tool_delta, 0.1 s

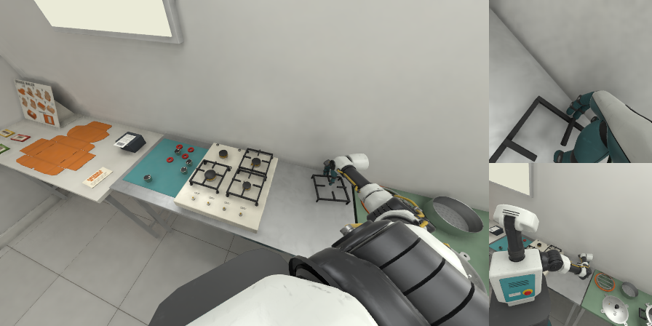R 451 719 518, -1 99 -16, 9 16 98, 61, tips 15 9 124, 23 85 126, 6 85 126, -10 40 66, -21 39 60. Base. Head -26 49. Camera 760, 0 75 66, 100 0 0

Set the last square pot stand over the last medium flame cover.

R500500499500500500491t500504500i500497500m500496500r500501500l499500499 B500500500
